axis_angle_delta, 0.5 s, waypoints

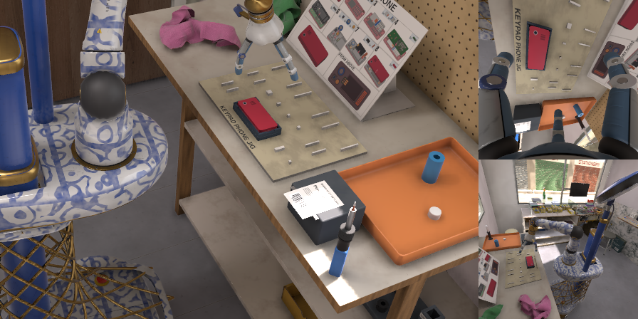R 477 -5 202, 30 5 -95, 94 -15 29, 142, tips 0 -82 147, 71 41 147, -71 41 147. Base. Camera -265 -1440 1351, 32 66 -68, 93 -35 10

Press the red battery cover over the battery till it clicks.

position: 0.5 0.0 0.0; rotation: 0.42 -0.69 -0.59 33.0; thumb: 0.0 0.0 0.0; index: 0.0 0.0 0.0; middle: 0.0 0.0 0.0
base: 0.0 0.0 0.0
